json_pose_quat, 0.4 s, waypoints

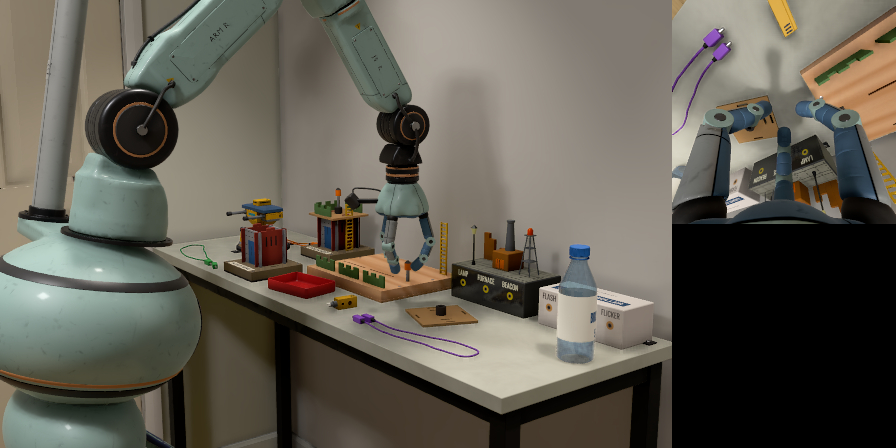R 439 -53 770, 0 1 -100, 90 44 1, 32, tips 0 -24 147, 21 12 147, -21 12 147. Camera -487 -1235 1121, 54 82 -18, 83 -55 -1
{"arm": {"position": [0.439, -0.053, 0.770], "rotation": [0.001, -0.529, -0.849, -0.006], "gripper": 0.032, "thumb": [0.000, -0.024, 0.147], "index": [0.021, 0.012, 0.147], "middle": [-0.021, 0.012, 0.147]}}

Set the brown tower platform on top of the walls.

{"arm": {"position": [0.457, -0.142, 0.743], "rotation": [-0.004, -0.645, -0.764, -0.003]}}
